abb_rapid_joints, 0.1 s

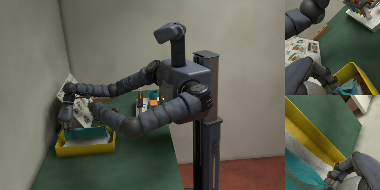R joints 52 41 -35 86 69 -85 -46, 604 -275 110, 13 -24 -96, 37 91 -17, 0, tips 17 41 124, 24 57 126, 6 54 124, -10 43 56, -22 41 51. L joints 79 3 -89 82 106 -49 -44, 424 -205 110, 1 -19 -98, 35 92 -17, 0, tips 15 -42 123, 24 -57 126, 5 -56 125, -10 -43 56, -22 -42 51. Torso joints 655. Base. Camera 745 1304 906, -33 -86 -38, -92 38 -7
T_ROB_R: MoveAbsJ [52.0,41.2,-35.0,85.9,68.9,-85.3,-46.4], vmax, fine, tool0;
T_ROB_R: g_MoveTo 0.0;
T_ROB_R: Set_thumb [16.6,40.5,123.7];
T_ROB_R: Set_index [23.6,56.5,125.7];
T_ROB_R: Set_middle [6.0,54.1,124.4];
T_ROB_R: Set_ring [-10.0,42.7,56.1];
T_ROB_R: Set_little [-21.7,41.4,51.2];
T_ROB_L: MoveAbsJ [79.0,3.0,-88.8,81.8,105.9,-48.7,-43.6], vmax, fine, tool0;
T_ROB_L: g_MoveTo 0.0;
T_ROB_L: Set_thumb [14.6,-41.6,122.9];
T_ROB_L: Set_index [23.7,-56.6,125.8];
T_ROB_L: Set_middle [5.2,-56.1,124.9];
T_ROB_L: Set_ring [-10.0,-43.0,55.9];
T_ROB_L: Set_little [-22.0,-42.0,50.9];
Set_torso [655.5];
Set_base [0.0,0.0,0.0];

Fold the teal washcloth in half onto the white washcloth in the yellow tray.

T_ROB_R: MoveAbsJ [51.5,39.9,-35.8,85.3,67.6,-84.0,-46.2], vmax, fine, tool0;
T_ROB_R: Set_thumb [17.8,60.0,115.5];
T_ROB_R: Set_index [21.4,45.4,121.5];
T_ROB_R: Set_middle [5.5,46.2,120.5];
T_ROB_R: Set_ring [-10.1,42.6,56.0];
T_ROB_R: Set_little [-21.1,40.8,51.8];
T_ROB_L: MoveAbsJ [77.7,4.3,-88.9,82.0,105.8,-48.7,-45.2], vmax, fine, tool0;
T_ROB_L: g_MoveTo 0.2;
T_ROB_L: Set_thumb [16.8,-57.6,116.5];
T_ROB_L: Set_index [21.4,-46.1,121.4];
T_ROB_L: Set_middle [5.1,-46.5,119.9];
T_ROB_L: Set_ring [-10.2,-42.8,56.2];
T_ROB_L: Set_little [-21.3,-41.2,51.7];
